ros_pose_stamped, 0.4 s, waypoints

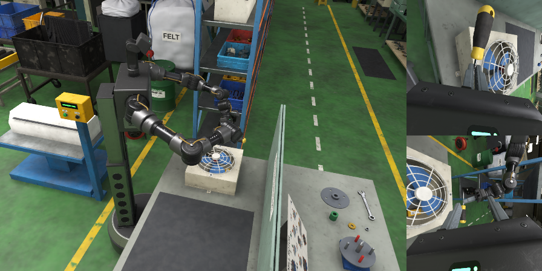R 554 -191 352, -8 88 -47, -4 47 88, 60. L 637 -6 169, 9 -66 -74, -58 -64 50, 5. Base. Camera 227 -1582 1363, 12 79 -60, 99 -12 4
right_pose: {position: {x: 0.5536, y: -0.1908, z: 0.3523}, orientation: {x: 0.037, y: -0.856, z: -0.515, w: 0.024}}
right_gripper: {position: 0.0604}
left_pose: {position: {x: 0.6375, y: -0.0062, z: 0.1687}, orientation: {x: 0.894, y: -0.270, z: 0.147, w: 0.326}}
left_gripper: {position: 0.0050}
base: {forward: 0.0000, left: 0.0000, turn_left: 0.000}

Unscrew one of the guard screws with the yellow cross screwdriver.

right_pose: {position: {x: 0.5510, y: -0.1680, z: 0.3400}, orientation: {x: 0.037, y: -0.856, z: -0.515, w: 0.023}}
left_pose: {position: {x: 0.5577, y: -0.0059, z: 0.2462}, orientation: {x: 0.695, y: -0.555, z: 0.130, w: 0.439}}
left_gripper: {position: 0.0000}
